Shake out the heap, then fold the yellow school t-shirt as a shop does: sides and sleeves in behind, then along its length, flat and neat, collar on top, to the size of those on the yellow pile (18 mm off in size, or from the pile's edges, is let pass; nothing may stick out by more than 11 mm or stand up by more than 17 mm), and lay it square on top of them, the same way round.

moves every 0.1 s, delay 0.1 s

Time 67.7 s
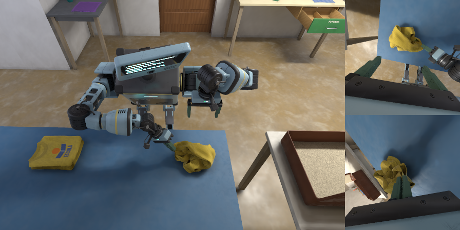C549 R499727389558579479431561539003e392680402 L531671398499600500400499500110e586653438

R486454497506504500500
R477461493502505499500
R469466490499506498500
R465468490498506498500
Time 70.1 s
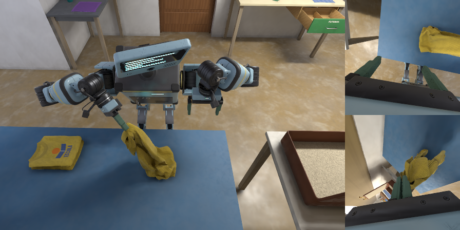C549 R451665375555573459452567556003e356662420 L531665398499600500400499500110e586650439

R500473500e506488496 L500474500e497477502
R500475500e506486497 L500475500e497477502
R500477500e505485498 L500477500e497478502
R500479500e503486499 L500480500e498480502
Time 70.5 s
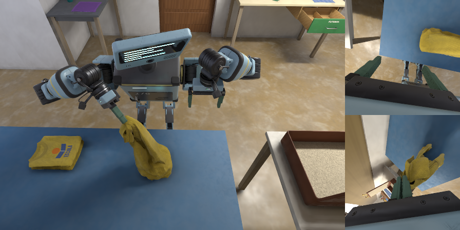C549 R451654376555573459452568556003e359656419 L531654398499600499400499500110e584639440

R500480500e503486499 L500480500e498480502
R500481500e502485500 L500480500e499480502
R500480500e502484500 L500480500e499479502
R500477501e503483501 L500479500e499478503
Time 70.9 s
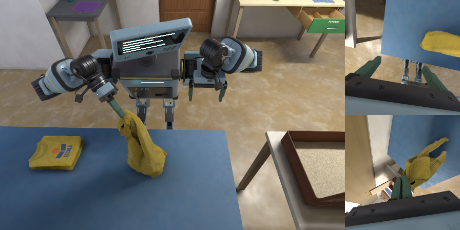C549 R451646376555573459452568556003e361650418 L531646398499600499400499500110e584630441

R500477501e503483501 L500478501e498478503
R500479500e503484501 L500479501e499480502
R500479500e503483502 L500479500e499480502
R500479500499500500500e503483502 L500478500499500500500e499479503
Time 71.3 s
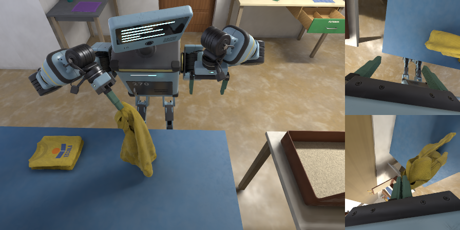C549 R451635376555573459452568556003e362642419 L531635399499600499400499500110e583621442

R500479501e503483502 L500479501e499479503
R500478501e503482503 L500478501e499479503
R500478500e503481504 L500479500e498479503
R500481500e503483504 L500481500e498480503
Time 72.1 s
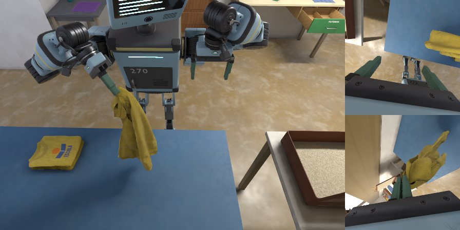C549 R451618376555573458451568555003e365627421 L531618399499600498400499500110e581603444

R500497498e505497504 L500496498e498489502
R500501497501500499500e504503501 L500500497501500500500
Re502506498
R500501499
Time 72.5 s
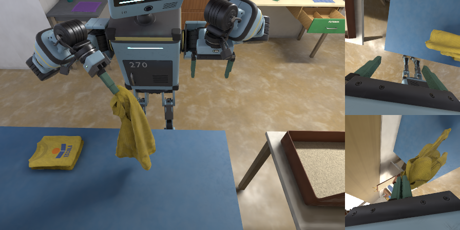C549 R451616375555573460452567556003e367625423 L531616398499600500400499500110e580597446

hold
L500497502
L500499501
hold
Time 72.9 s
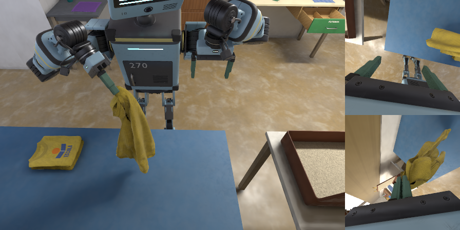C549 R451616375555573459452567556003e367626423 L531616398499600500400499500110e580598445

hold
hold
hold
hold
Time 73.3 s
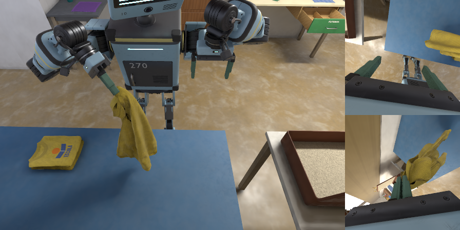C549 R451616375555573459452567556003e367626423 L531616398499600500400499500110e580598445

hold
hold
hold
hold
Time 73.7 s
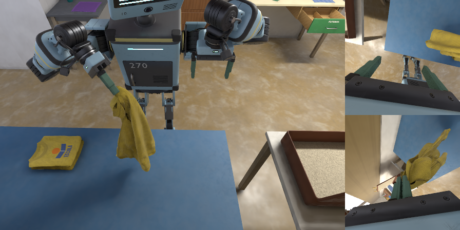C549 R451616375555573459452567556003e367626423 L531616398499600500400499500110e580598445

hold
hold
hold
hold
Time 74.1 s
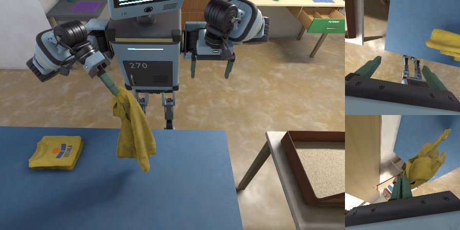C549 R451616375555573459452567556003e367626423 L531616398499600500400499500110e580598445

hold
hold
hold
hold
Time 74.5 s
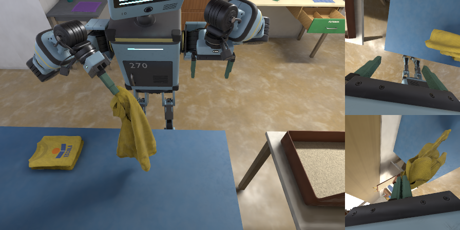C549 R451616375555573459452567556003e367626423 L531616398499600500400499500110e580598445

hold
hold
hold
hold
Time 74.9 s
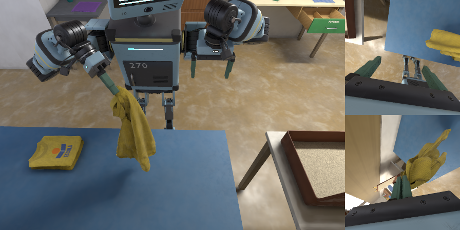C549 R451616375555573459452567556003e367626423 L531616398499600500400499500110e580598445

hold
R499499500497494503500 L499507499498503502500e505500505
R499499500494488507500 L497513497496505505500e510503508
R500499500493486508500 L497516497495506506500e512506508
R500499499493486507500 L497516497495506505500
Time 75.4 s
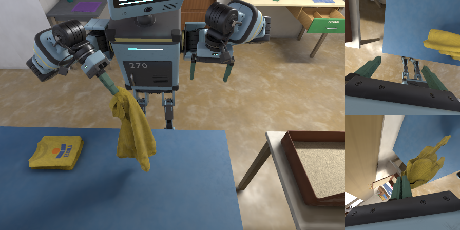C549 R451616375555574461442567546003e368625423 L530619397495600496400495505110e582598447

R499499499494486507500 L497516497496507505500
R498500499493486508500 L497516497496507505500
R498499499493485508500 L497515497495506505500
R499499500493485507500 L497515497495506506500
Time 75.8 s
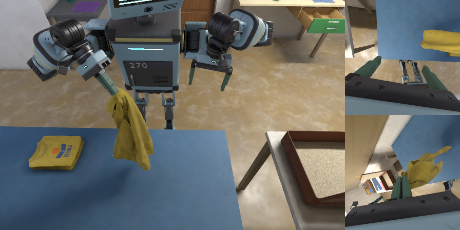C549 R450616374554577465426563525003e369624422 L529627395486599490402488516110e587603449

R499499500493486507500 L497515497495506506500
R499500499493486508500 L497516497495506505500
R498499499493486508500 L496515497496506505500
R498499499493486508500 L496515497496506506500
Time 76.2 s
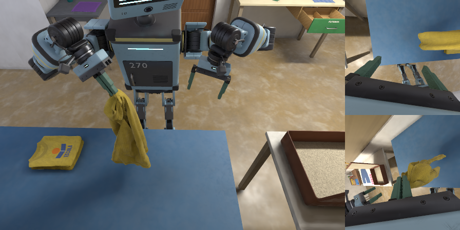C549 R450615374552580469416555501003e371623422 L528634394477596485405482526110e592609451

R499499500493486507500 L497515497495506506500
R499500500493486507500 L497515497495506505500
R498500499493486508500 L497515497496506505500
R498499498493485508500 L497516498496507505500
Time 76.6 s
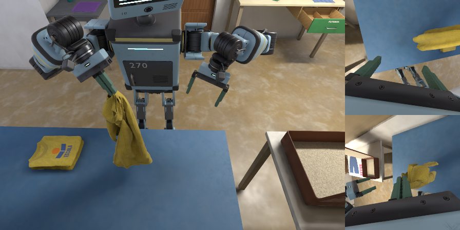C549 R449615374550582471413546480003e373621421 L526639393469593481409477535110e596615453

R499499499493485507500 L497516498495507505500
R499499500493486507500 L497515497495506505500
R498499499493486508500 L497515497496506506500
R498500499493486508500 L496515498496506506500
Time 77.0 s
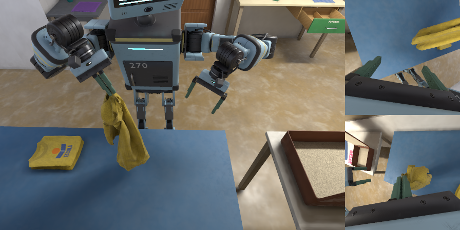C549 R448615374546584473416532457003e375620421 L525646391460589478415473545110e599621456

R498500498494486508500 L497515498495506505500
R498499499493486507500 L497515498495506505500
R499499500493485507500 L495515498494505505500
R498500500494484506500 L493517499493504504500
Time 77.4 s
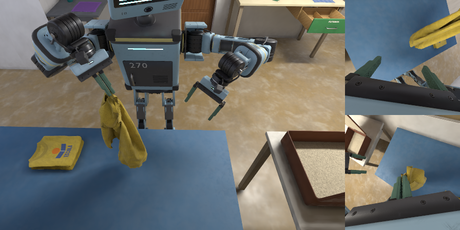C549 R447615373542587474426515434003e377618421 L523654390450583476423470556110e602626458

R498499500495484506500 L493517500492503503500
R498499500495485506500e502495501 L493517500492503503500
R499499500495484506500 L493517499492503504500
R499500500495484506500 L493517499492503504500
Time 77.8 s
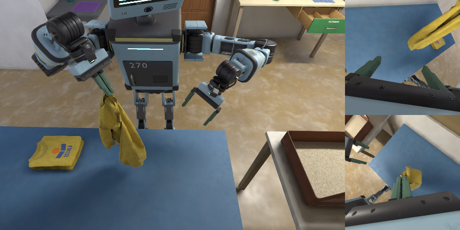C549 R447614373539589477444503417003e378617421 L520662390444577469427473563110e604631462

R499501500495484506500 L493517500492503504500
R499500500494484505500e499493502 L493517500492504504500
R499499500494484505500e497489504 L493517500492504503500
R498499500495484506500 L493516500492503503500
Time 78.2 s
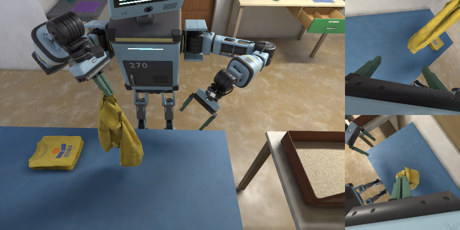C549 R446615373537590479466492406003e379615421 L517670389438569463433477570110e605635464

R498499500495484506500 L493517500492503504500
R499500499494484506500 L493517499492503504500
R498500499494484506500 L493516499492503504500
R498500500495484506500e500492503 L493516500492503504500
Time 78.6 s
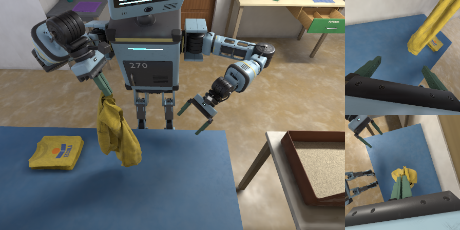C549 R446615373534592480491482402003e380613421 L514677389433561458437483576110e606639466

R498499500495484506500 L493517500492503503500
R498498500494485505500e499492503 L493516500492503503500
R499500499495484505500 L493517500493503504500
R498500499495484506500 L493517500493503504500
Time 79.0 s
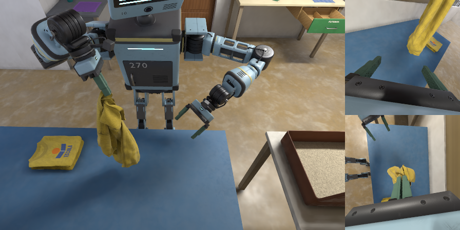C549 R445614373531593480516474405003e380610422 L511684389428552454441490580110e606642466

R498500499494484506500 L493517500492503504500
R498499500494484506500e499493503 L493516500492504503500
R499499500495484506500e499490505 L493516501492504503500
R498499499495486505500 L494515500492503504500
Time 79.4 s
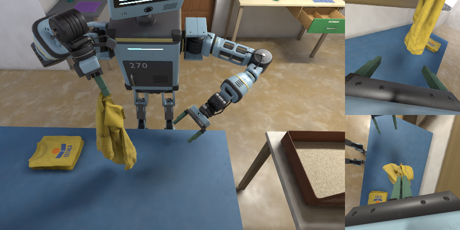C549 R444614372527594480541470414003e381608423 L508692389423542453446496584110e605647465

R499499500497491503500 L496509500
L499504500
hold
hold
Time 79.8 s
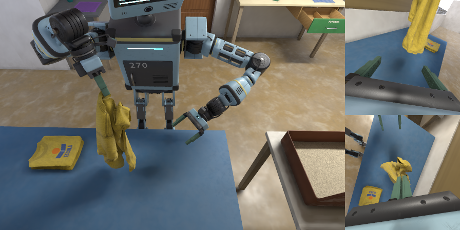C549 R444614372526594479552469420003e381606424 L506695388421537452448499585110e604652465

hold
hold
hold
hold
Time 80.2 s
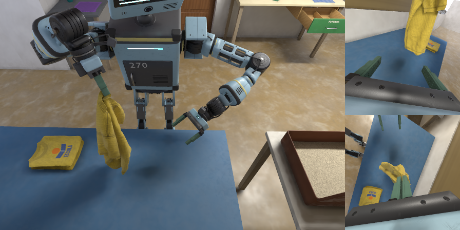C549 R444614372526594479552469420003e381606424 L506695389421538452448499585110e604652465

hold
hold
hold
hold
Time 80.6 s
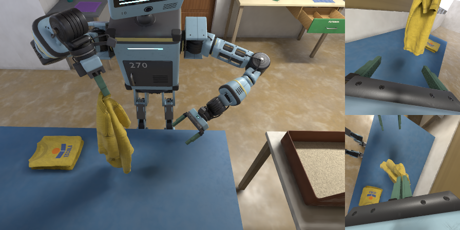C549 R444614372526594479551469420003e381606424 L506695389421538452448499585110e604652465

hold
hold
hold
hold
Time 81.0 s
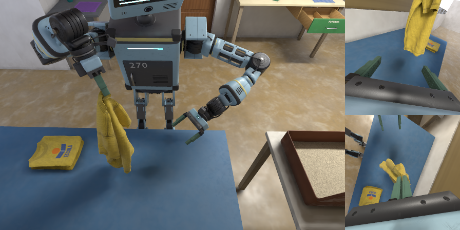C549 R444614372526594479551469420003e381606424 L506695389421538452448499585110e604652465

hold
hold
hold
hold
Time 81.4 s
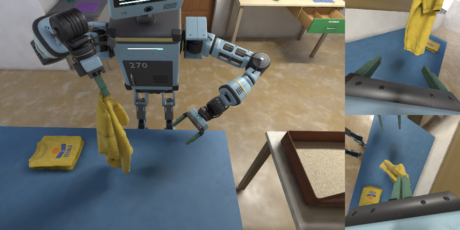C549 R444614372526594479551469420003e381606424 L506695389421538452448499585110e604652465

hold
hold
hold
hold
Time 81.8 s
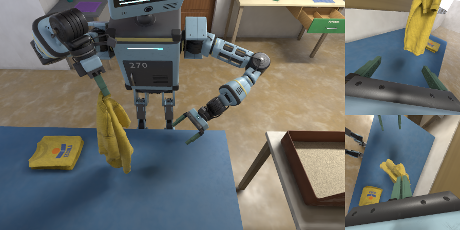C549 R444614372526594479551469420003e381606424 L506695389421538452448499585110e604652465

hold
hold
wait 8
L496491501499499500460
L493482502499499501460
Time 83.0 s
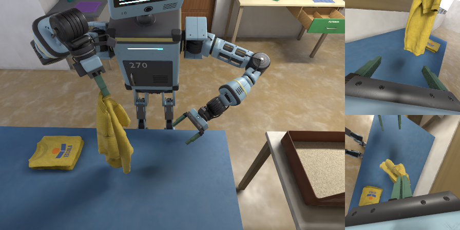C549 R444614372526594479551469420003e381606424 L506695389421538452448500585110e604652465

L491477502499499502460e501490498
L490478503499498502470e501500501
L488470503499498502500e500506502
L485461503498497502500e499507500
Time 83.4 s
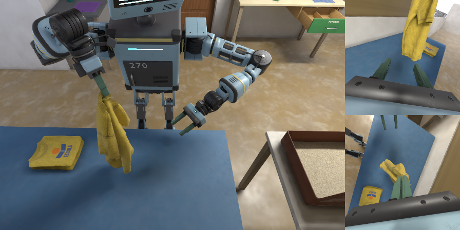C549 R444614372526594480551469420003e381607423 L502685390421535449446500584060e605648464

L483457503498496502500
L482456503498496503500
L482455503498496503500
L483457504498497503500
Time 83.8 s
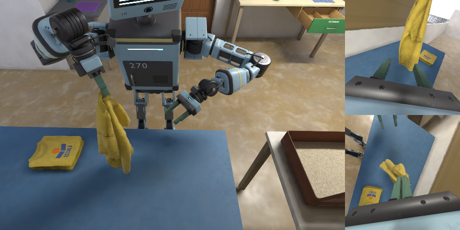C549 R444614372526594479551469420003e381607423 L494666391423531444441501581060e604650462

L483457504498497503500
L481457503498497503500
L475460499499498502500
L468464495e474490461
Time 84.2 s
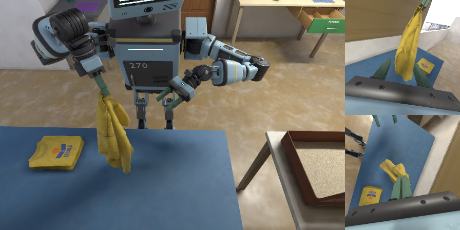C549 R444614372526594479551469420003e381607423 L486647393425526440438500578060e599649454

L465466493500500501500e469487460
L464467493e466486462
L464467493e464484464
L466468493e465481469
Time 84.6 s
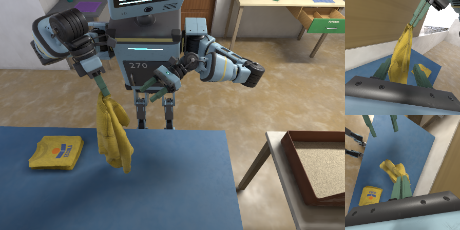C549 R444614372526594480551469420003e381606424 L472634390424526440438500578060e586644437

L478480496
R500499500
L501499500
hold
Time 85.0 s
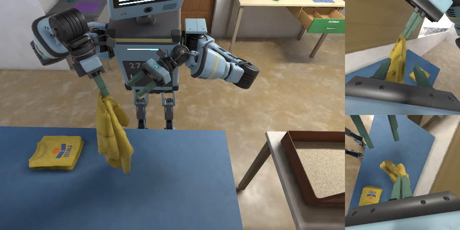C549 R444614372526594479551469420003e381607423 L462625388424526440438500578060e576638428

hold
hold
hold
hold
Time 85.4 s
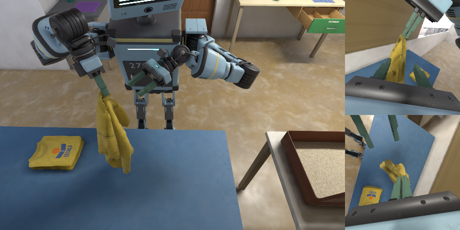C549 R444614372526594479551469420003e381607423 L463625388424526440438500578060e576638428

hold
hold
hold
hold
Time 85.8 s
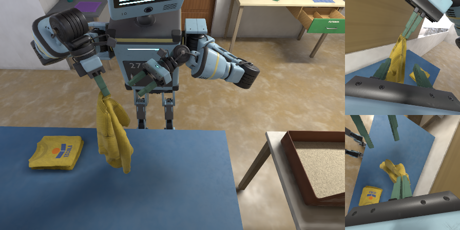C549 R444614372526594479551469420003e381607423 L463625388424526440438500578060e576638428

hold
hold
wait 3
L492503493500500500476
L484506487
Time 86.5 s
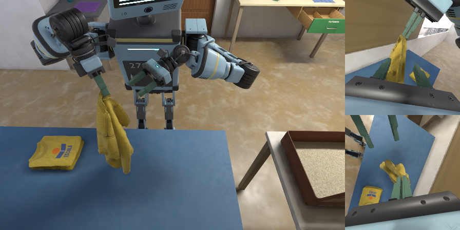C549 R444614372526594479551469420003e381607423 L463625388424526440438500578059e576638428

L480508484
L480508484
L481508484
L481507485
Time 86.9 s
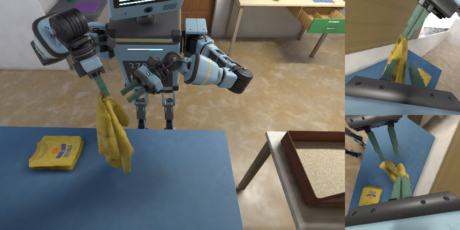C549 R444614372526594479551469420003e381607423 L454628381424526440438500578036e569641423

L481507485
L483507486
L490504491
hold
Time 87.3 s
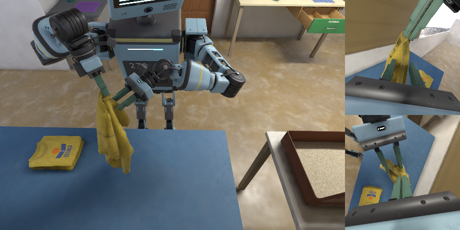C549 R444614372526594479551469420003e381607423 L447631375424526440438500578036e561643419

L500500500
hold
hold
hold
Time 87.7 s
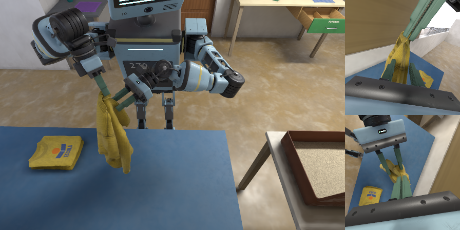C549 R444614372526594479551469420003e381607423 L446631374424526440438500578036e560643419

hold
hold
hold
hold
hold
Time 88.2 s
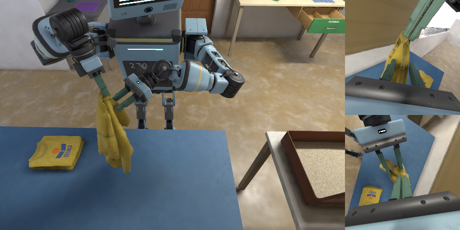C549 R444614372526594479551469420003e381607423 L446631374424526440438500578036e560643419

L500500500500500500464
hold
hold
hold
hold
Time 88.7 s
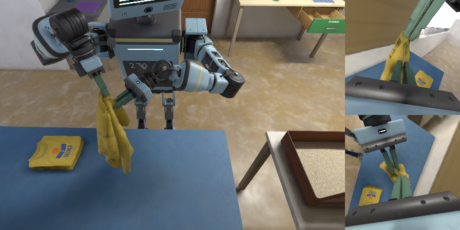C549 R444614372526594479551469420003e381607423 L446631374424526440438500578003e560643419

hold
hold
hold
hold
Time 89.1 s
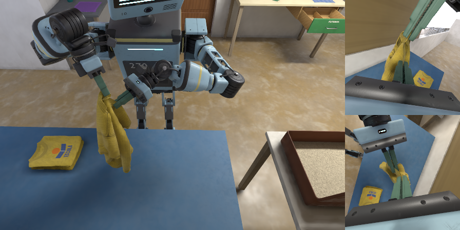C549 R444614372526594479551469420003e381607423 L446631374424526440438500578002e560643419

hold
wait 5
R499497500499500500540
R498495500500500500540
R498494500500500500540
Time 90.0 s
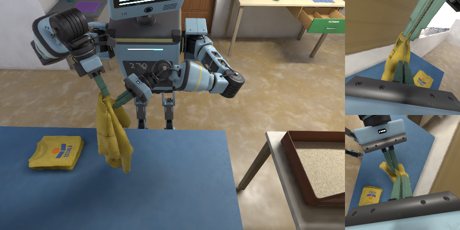C549 R444614372526594479551468420010e381606424 L446631374424526440438500578002e560643419

R498495500
R498494500
R495495501 L501499500500500499500
R484498504501505497500e482501506 L506497501503503495500
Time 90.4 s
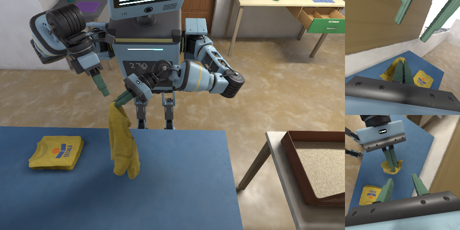C549 R443611372526594479551468420050e381605424 L446631374424526440438500578002e560643419

R472502507503511493500 L512495501506507490500
R466504509503513491500 L514492501507508488500
R466505509503512491500 L514494501508508487500
R467503509503512491500 L515493501508509487500
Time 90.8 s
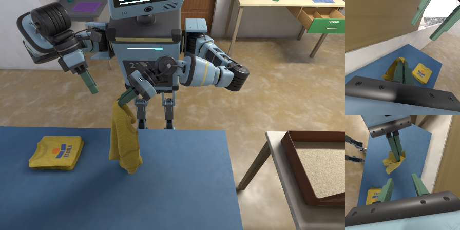C549 R432611375531592478538467414050e370608427 L450629375424539448444501583002e563633421

R467503509503512491500 L515493502508509488500
R467504509503513491500 L515493502507508488500
R469505509504513491500e469512519 L515492502506508488500
R483510509503511489500e472515518 L515491502503509487500
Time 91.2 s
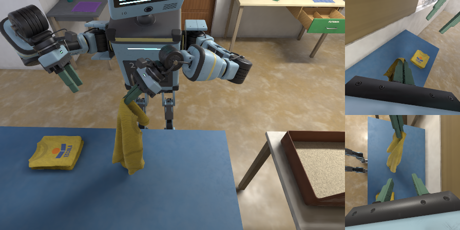C549 R419613378538589475519466408050e354615433 L456626375427556462454501589002e563625422

R498516510502510486500e475521516 L516490502499509487500e495482502
R506518511502510485500 L516489501496509487500
R506518511502510485500 L517489500496508487500
R506520510502510485500 L517490500496508487500
